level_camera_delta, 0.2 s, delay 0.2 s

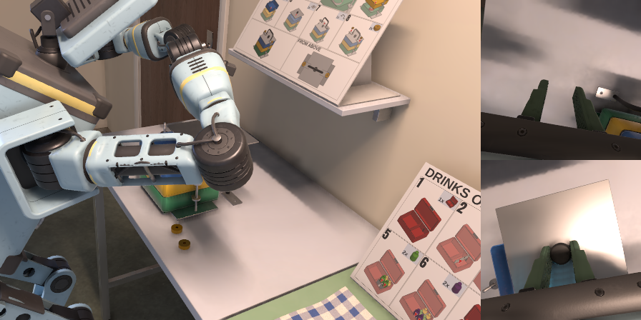R -25 488 1057, 32 92 21, 54 0 -84, 27. L -106 554 1359, 16 98 11, 57 0 -82, 36. Base. Camera 711, 4 48 88, 100 -9 0

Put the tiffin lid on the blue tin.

R423520530500501501473 L500500500 B500500500
